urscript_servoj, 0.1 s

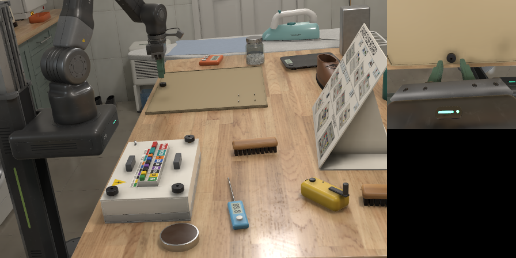R joints -61 33 105 0 42 57, 310 315 924, 0 0 -100, 6 -100 0, 39. Torso joints 481. Base. Camera 652 -1546 1460, -12 92 -38, 99 9 -10
servoj([-1.0606, 0.5752, 1.8353, 0.0004, 0.7284, 1.0022])
rq_move(165)
set_torso([0.481])
set_base([0.000, 0.000, 0.0000])

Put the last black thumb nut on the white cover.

servoj([-1.0626, 0.5946, 1.8398, -0.0001, 0.7052, 1.0004])
set_base([0.000, 0.000, 0.0001])
